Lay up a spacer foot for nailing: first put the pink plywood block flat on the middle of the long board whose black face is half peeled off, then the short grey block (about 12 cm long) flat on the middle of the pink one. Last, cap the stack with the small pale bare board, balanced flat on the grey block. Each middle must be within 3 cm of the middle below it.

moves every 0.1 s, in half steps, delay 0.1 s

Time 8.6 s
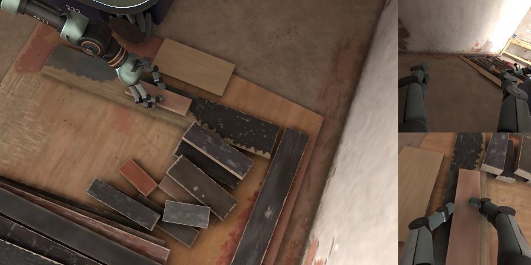C570 R485759372562573473477484404034t500473645i512516644m488533647e384677407 L563726503523507403408468476126t500575645i512426647m488426647e484681575

R501516499m500478494
R501516499
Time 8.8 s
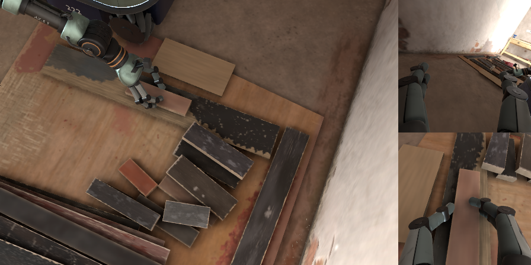C570 R485760372562573473477484404033t500474645i512515644m488533647e385677408 L563726503523507403408468476126t500575645i512426647m488426647e484681575

R500504500t500513497m500480496
hold
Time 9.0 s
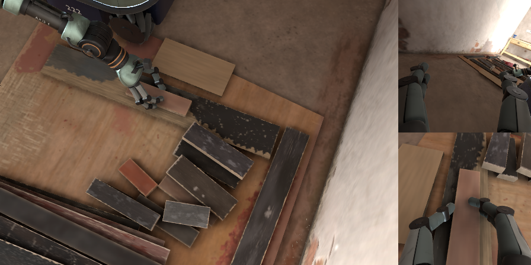C570 R485760372563573473477485404032t500474645i512514644m488533647e385678408 L563726503523507403408468476126t500575645i512426647m488426647e484681575

hold
hold
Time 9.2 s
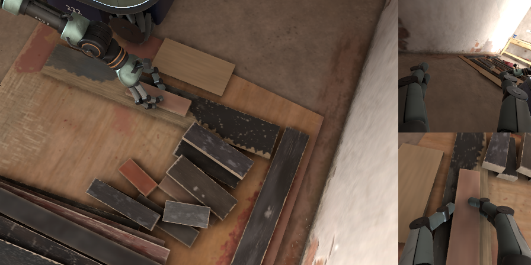C570 R485760372562573473477485404033t500474646i512514644m488533647e385678408 L563726503523507403408468476126t500575645i512426647m488426647e484681575

hold
hold
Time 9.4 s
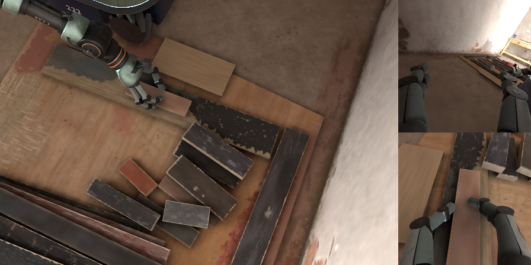C570 R485760372562573473477484404033t500474646i512514644m488533647e385678408 L563726503523507403408468476126t500575645i512426647m488426647e484681575

Rt500510497i500501500m500483496
R501504499t500504499m500493499
R501502499t500499500m500501500
Rt500498500i500502500m500502500
R500502500t500497500i500503500m500503500
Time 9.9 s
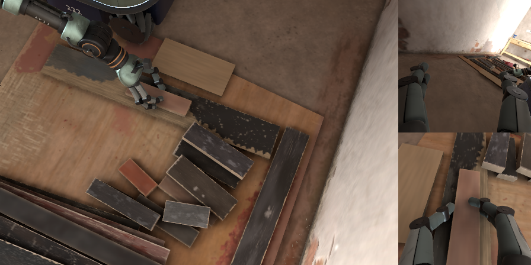C570 R485760372562573473477484404034t500473646i512515644m488534647e385677408 L563726503523507403408468476126t500575645i512426647m488426647e484681575

R500498500t500496500i500505500m500504500
R500480500t500489500i500518502m500510500
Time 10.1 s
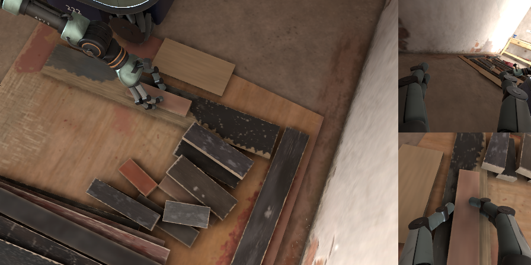C570 R485760372562573473477484404037t500472646i512516644m488536647e385677408 L563726503523507403408468476126t500575645i512426647m488426647e484681575

R503460497t500483499i500526502m500515499
R516446473500496503500t500486500i500523502m500510499
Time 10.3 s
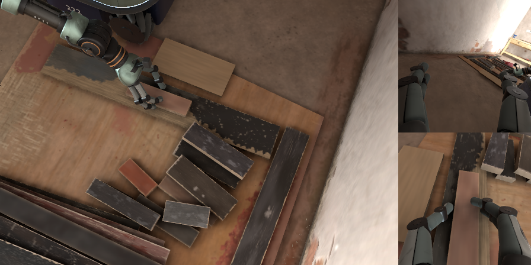C570 R485758372562573473477484404045t500468646i512521644m488539648e384676407 L563726503523507403408468476126t500575645i512426647m488426647e484681575

R529446447500490503500m500503499
R540462421501488504500i500507500m500497499
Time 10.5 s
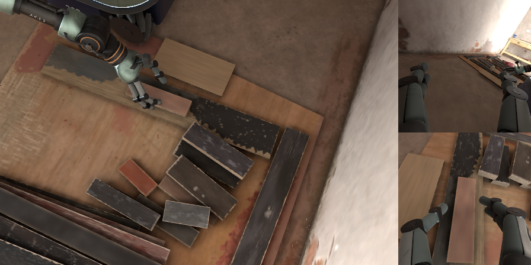C570 R487750368562574474479484404072t500456646i512541646m488549647e383672395 L563726503523507403408468476126t500575645i512426647m488426647e484681575

R545480403503490506500i500503500m500497500
R543494399503494506500
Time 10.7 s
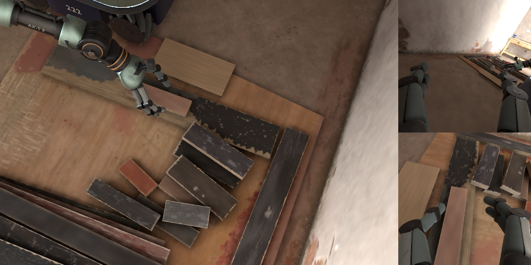C570 R490746362562574477482484403074t500454646i512543646m488547646e384670388 L563726503523507403408468476126t500575645i512426647m488426647e484681575

R539496397503496506500
R533496397503498503500
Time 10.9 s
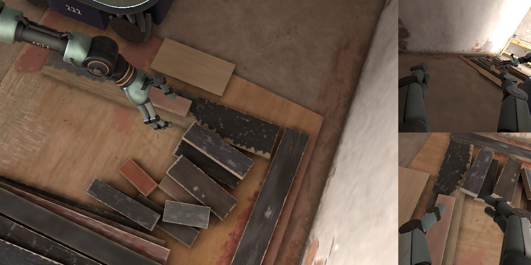C570 R494745351561576479485485402074t500454646i512544646m488546647e389668378 L563726503523507403408468476126t500575645i512426647m488426647e484681575

R531494397504500501500
R528494397506502500500
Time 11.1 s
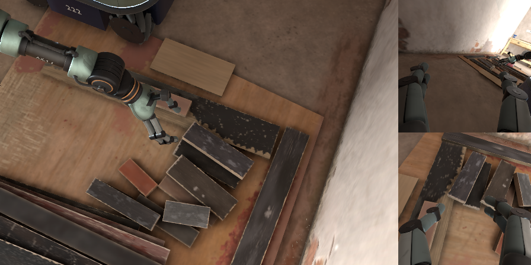C570 R497744341561577481487486402074t500454646i512545646m488546647e394667372 L563726503523507403408468476126t500575645i512426647m488426647e484681575

R524492396507504499500
R519488394509506497500
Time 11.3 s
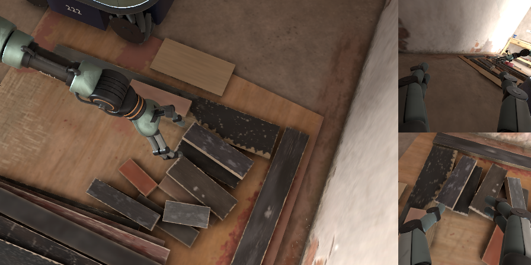C570 R500742331561577482486488402074t500454646i512545646m488545647e399667367 L563726503523507403408468476126t500575645i512426647m488426647e484681575

R515484393509506494500
R511482391509506492500
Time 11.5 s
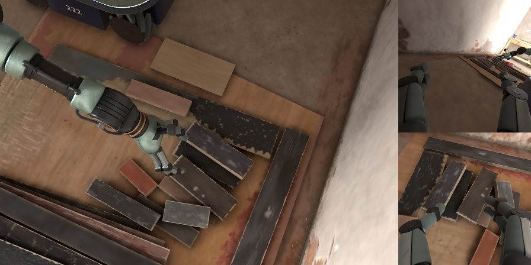C570 R502740320561577484484492402074t500454646i512545646m488545647e404666364 L563726503523507403408468476126t500575645i512426647m488426647e484681575

R508480391507506490500
R502478397507506487500
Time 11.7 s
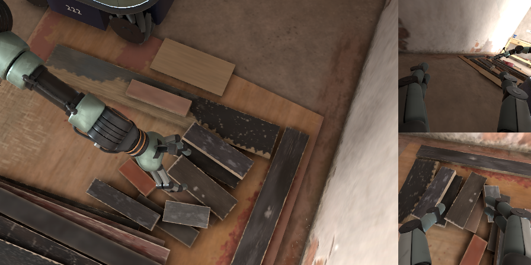C570 R504738310563576485483496402074t500454646i512545646m488545647e409666361 L563726503523507403408468476126t500575645i512426647m488426647e484681575

R499480405506506486500
R496484422503506486500
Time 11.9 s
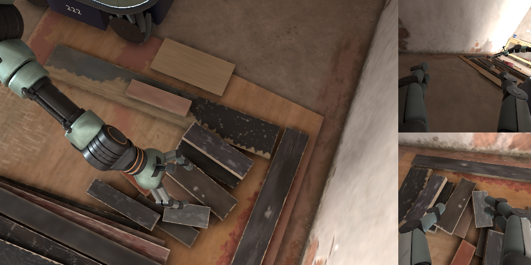C570 R504735300567573487481499402074t500454646i512545646m488545647e414666359 L563726503523507403408468476126t500575645i512426647m488426647e484681575

R496490442502506490500
R496496465500504494500
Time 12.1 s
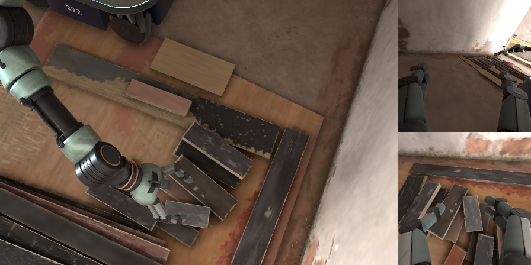C570 R504732292570570487479502402074t500454646i512545646m488545647e419666357 L563726503523507403408468476126t500575645i512426647m488426647e484681575

hold
hold
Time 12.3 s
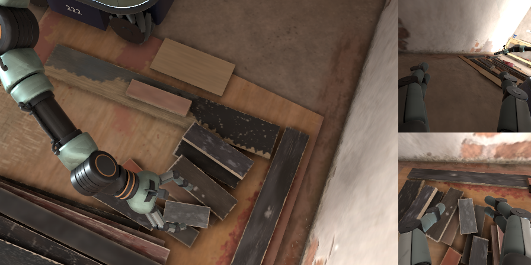C570 R504731288572568486478503402074t500454646i512545646m488545647e421665356 L563726503523507403408468476126t500575645i512426647m488426647e484681575

hold
hold
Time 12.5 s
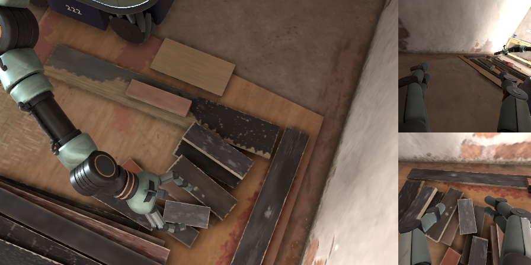C570 R504731288572568486478503403074t500454646i512545646m488545647e421665356 L563726503523507403408468476126t500575645i512426647m488426647e484681575

hold
R500508492
hold
